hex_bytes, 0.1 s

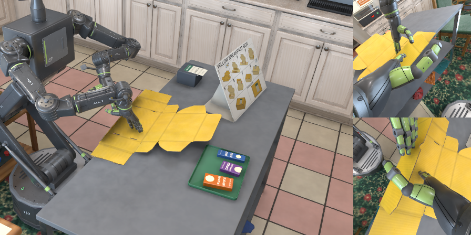R -155 1086 1372, -24 87 -43, 48 49 73, 94, tips 116 43 47, 27 145 95, 7 159 94, -18 145 97, -38 123 85. L -255 1080 1572, -15 98 -14, -67 1 75, 87, tips 116 -43 47, 27 -143 97, 0 -148 108, -26 -139 103, -38 -123 85. Base. Camera 1946, 5 58 81, 100 -8 0

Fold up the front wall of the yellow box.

8077FC7FD8008008002B48008008008008008007E07FB8078008008008008008007AE8DA7CE79C7C780111180080080080080080080C7F07F28467D17CD800800800800800800
